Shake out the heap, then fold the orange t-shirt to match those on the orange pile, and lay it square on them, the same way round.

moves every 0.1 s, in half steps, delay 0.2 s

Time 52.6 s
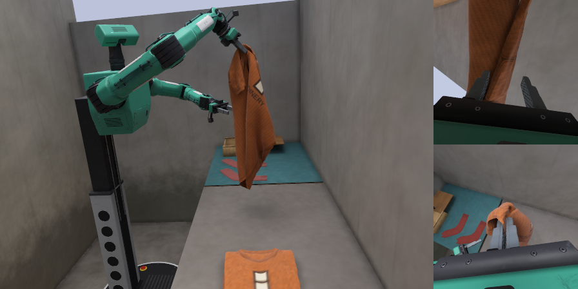C516 R538498639565570528540501408003e460491546 L520575671568518429572500569058e444555795

hold
hold
hold
hold
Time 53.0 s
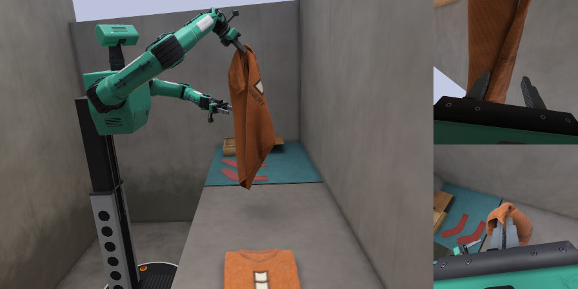C516 R538498639565570528540501408003e460491546 L520575671568518429572500569058e444555795

hold
hold
hold
hold
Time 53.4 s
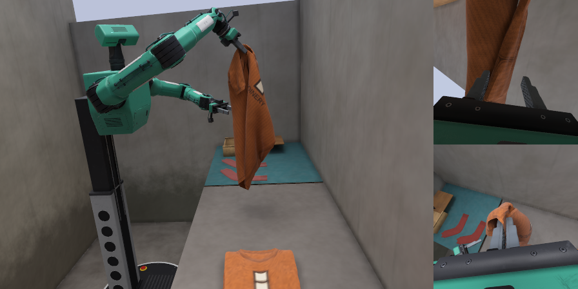C516 R538498639565570528540501408003e460491546 L520575671568518429572500569058e444555795

hold
hold
hold
hold
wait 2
